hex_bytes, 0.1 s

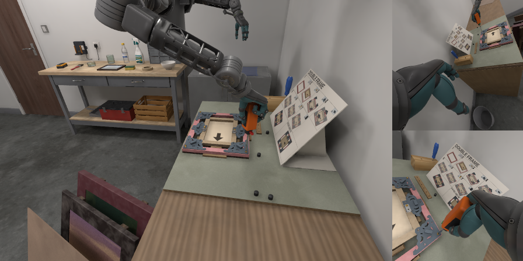R 184 362 664, 0 100 6, 95 -2 31, 36, tips 17 20 124, 23 71 126, 6 71 125, -10 44 56. L 294 196 1528, 1 100 0, -39 1 92, 80, tips 14 0 125, 23 -94 126, 6 -94 125, -10 -40 66. Base. Camera 1392, -2 52 86, 100 5 0

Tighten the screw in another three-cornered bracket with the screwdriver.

80B8028018087FF785C928008008008008008008008008008008008008008008008008008002BA800800800800800800800800800800800800800800800
